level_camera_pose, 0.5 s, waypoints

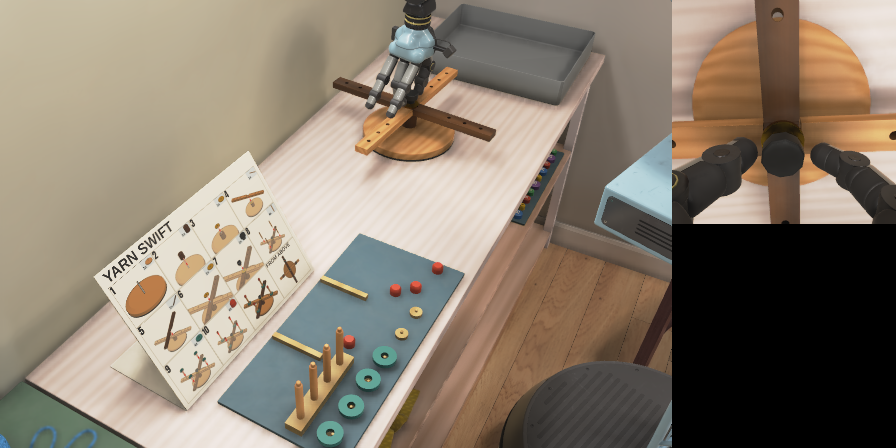R 177 881 1509, -2 100 0, -64 -2 -77, 44, tips 0 -34 176, 30 124 157, 0 33 178, -30 125 157. Base. Camera 1006, 0 65 76, 100 1 0
R544720627498600500436498423044t500500500i500500500m500500500r500500500 B500500500

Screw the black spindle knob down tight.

R544720627498600498524499403044t500499500
